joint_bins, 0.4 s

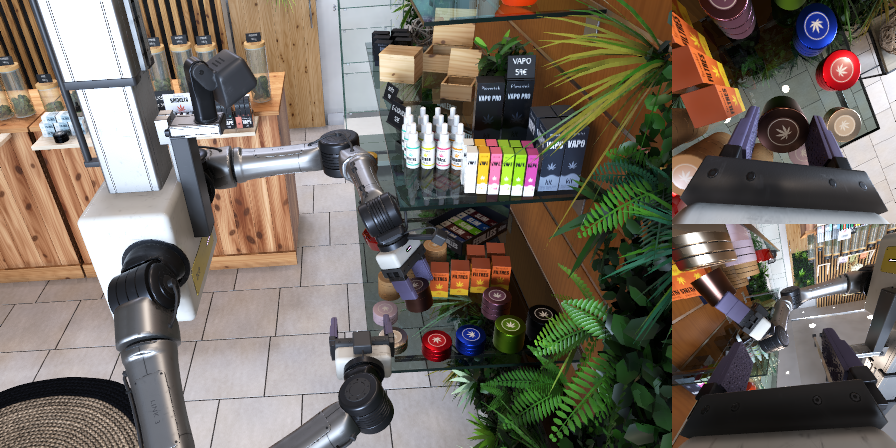R joints 23 60 -15 110 148 -66 110, 436 -271 113, 0 100 0, -100 0 0, 86. L joints 94 6 -88 88 72 -75 48, 559 -120 82, 40 -25 -88, -58 -81 -3, 57. Torso joints 320. Camera 430 -1047 869, -3 83 -56, 100 -1 -6

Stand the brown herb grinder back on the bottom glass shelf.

126 127 132 127 127 125 130 233 124 102 133 56 168 118 44 127 128
